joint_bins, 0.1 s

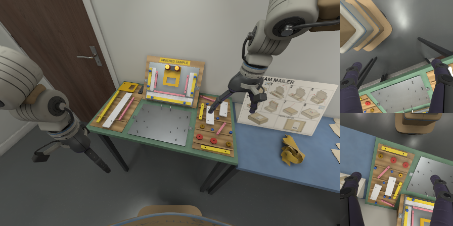R joints 128 20 -125 96 -66 33 71, 416 -223 294, 0 0 -100, 0 100 0, 126, tips 0 -74 146, 0 74 147. L joints 118 39 -115 136 -69 9 57, 286 252 215, 0 -1 -100, 61 80 0, 126, tips 0 75 146, 0 -74 147. Torso joints 588. Base. Head 0 48. Camera 96 0 636, 67 0 -74, -1 -100 0

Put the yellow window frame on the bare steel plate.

128 128 128 128 128 128 128 255 128 128 128 128 128 128 126 135 126 128 126 124 147 255 128 128 128 128 128 128 128 128 128 128 128 128
